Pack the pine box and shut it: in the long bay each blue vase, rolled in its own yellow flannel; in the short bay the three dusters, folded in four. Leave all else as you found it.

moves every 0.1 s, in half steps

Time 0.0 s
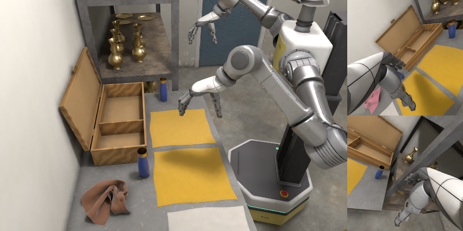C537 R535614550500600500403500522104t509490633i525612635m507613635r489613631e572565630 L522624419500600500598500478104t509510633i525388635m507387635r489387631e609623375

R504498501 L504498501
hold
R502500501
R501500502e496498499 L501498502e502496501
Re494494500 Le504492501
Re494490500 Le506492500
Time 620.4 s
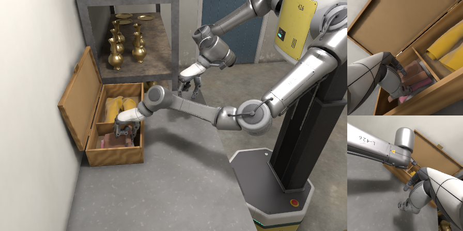C537 R513646474494599491405491471022t514524634i516577636m507547580r489543572e540617573 L449668437480597490597521509023t514476634i516423635m507453578r489457571e565623408

L502496501i500501500
L502494501
L502494501
L502494501
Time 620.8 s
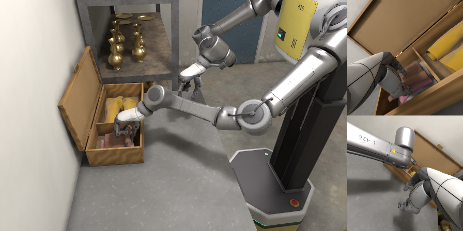C537 R513646474494599491405491471022t514524634i516577636m507547580r489543572e540617573 L449667437480597490597521509022t514475634i516423635m507453580r489457571e565622408

hold
hold
hold
L504490501
L506480502e494488492
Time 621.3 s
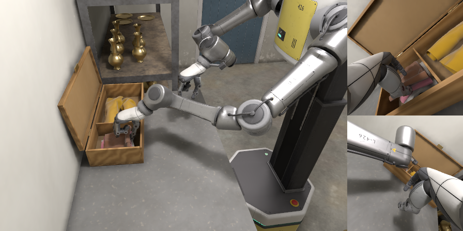C537 R513646474494599491405491471022t514524634i516577636m507547580r489543572e540617573 L449666437480597490597521509021t514475634i516423635m507453580r489457571e565622408

L508464502
L510450501
L511444499503502503500
L511444497506504506500
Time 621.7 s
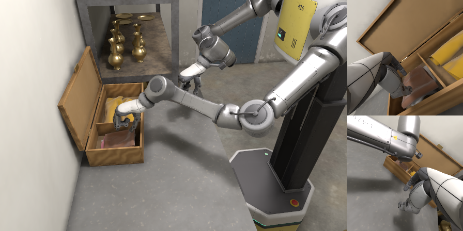C537 R513646474494599491405491471022t514524634i516577636m507547580r489543572e540617573 L450656437478597491597523509021t514475634i516423635m507453580r489457571e565620404

L511444497510506507500
L509446497510504507500
L507460498506504506500
L505474497503502505500
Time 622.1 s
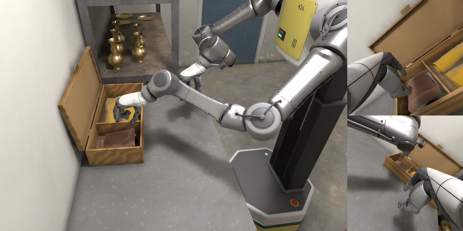C537 R513646474494599491405491471022t514524634i516577636m507547580r489543572e540617573 L452647436473596498596527507021t514475634i516423635m507453580r489457571e567619398

hold
L503494503
hold
hold
L502498501
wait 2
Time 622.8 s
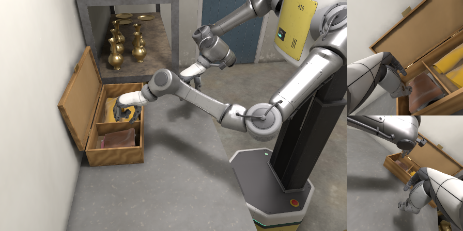C537 R513646474494599491405491471022t514524634i516577636m507547580r489543572e540617573 L452646436472596498596528507021t514475634i516423635m507453580r489457571e568619398

L501498502
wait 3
R504498507 L504490501
R506498516499500502500 L505482504501502498500
R510498530501500502500 L506466506
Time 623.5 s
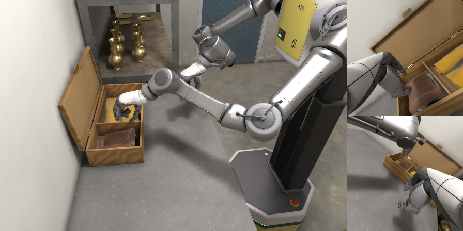C537 R514646475493599491405491471022t514524634i516577636m507547580r489543572e541618575 L452644436473596498596527507021t514475634i516423635m507453580r489457571e567618397

R514498544501498504500 L508452509501502496500
R517500553501498504500 L510442516499504496500e480466490
R519502560501500504500 L511440520499506496500
R519502562501500504500e519496560 L510440524499506496500
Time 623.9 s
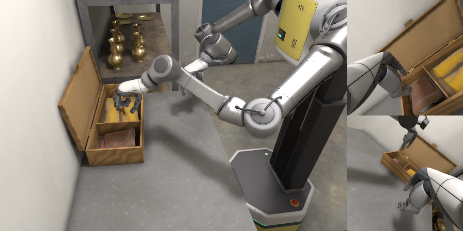C537 R517646486490599491405488470022t514524634i516577636m507547580r489543572e544619585 L454633439475597499597525504021t514475634i516423635m507453580r489457571e564612395

R519504562501500504500e521494563 L507442525500504494500
R517504562503498505500 L504446528500504494500
R517504562503498505500 L503450532501504496500
R519504562500500506500 L502454536501504496500
